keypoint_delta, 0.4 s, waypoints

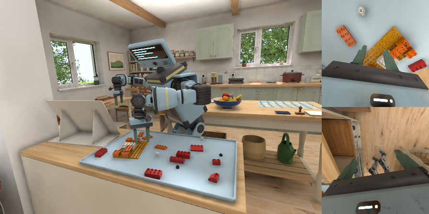R -400 263 1521, 1 100 1, 16 -1 99, 110. L -114 338 802, 0 100 -1, -95 -1 -33, 49. Base. Camera 407, -1 21 98, 100 5 0

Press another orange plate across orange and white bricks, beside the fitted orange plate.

R500500499 L583516526526500462478500538 B500500500
